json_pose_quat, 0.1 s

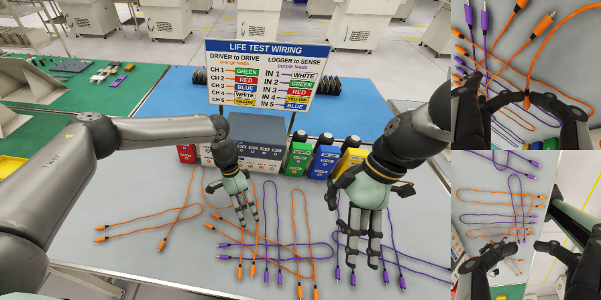R 377 -203 268, -14 18 -97, -98 -17 11, 23, tips 0 -21 129, 23 103 129, 0 20 131, -23 103 129. L 496 6 57, -21 -32 -93, 87 37 -32, 5, tips 0 14 129, 23 -78 145, 0 -9 130, -23 -78 145. Base. Head 9 46. Camera 135 11 706, 68 10 -72, 15 -99 0
{"right": {"position": [0.377, -0.203, 0.268], "rotation": [0.024, -0.757, 0.642, 0.115], "gripper": 0.023, "thumb": [0.000, -0.021, 0.129], "index": [0.023, 0.103, 0.129], "middle": [0.000, 0.020, 0.131], "ring": [-0.023, 0.103, 0.129]}, "left": {"position": [0.496, 0.006, 0.057], "rotation": [0.002, -0.527, -0.828, 0.193], "gripper": 0.005, "thumb": [0.000, 0.014, 0.129], "index": [0.023, -0.078, 0.145], "middle": [0.000, -0.009, 0.130], "ring": [-0.023, -0.078, 0.145]}, "base": [0.000, 0.000, 0.000], "head": [0.150, 0.807]}

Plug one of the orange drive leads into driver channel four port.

{"right": {"position": [0.377, -0.203, 0.267]}, "left": {"position": [0.515, -0.014, 0.054], "rotation": [-0.021, -0.401, -0.893, 0.206], "gripper": 0.000, "thumb": [0.000, -0.002, 0.119], "middle": [0.000, 0.015, 0.112]}}
